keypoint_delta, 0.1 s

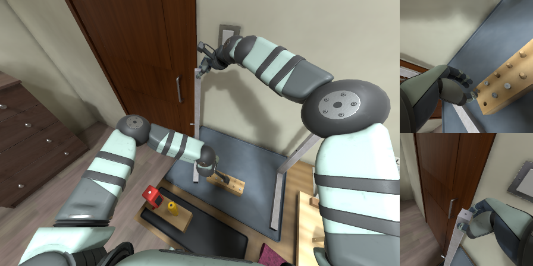R -8 248 548, -58 80 11, 4 -11 99, 7, tips 12 29 103, 12 61 104, 5 38 53, -8 36 47. L 68 616 318, 0 100 0, -34 0 -94, 18, tips 13 -24 104, 20 -55 105, 5 -55 105, -8 -34 55. Base. Head 6 48. Camera 700, 0 74 67, 100 0 0

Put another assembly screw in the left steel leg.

R500502501500499507499500492t502533481i513447460m500500500r500500500 L499512498499499496502499505t500499500i500500500m500500500r500500500 B500500500
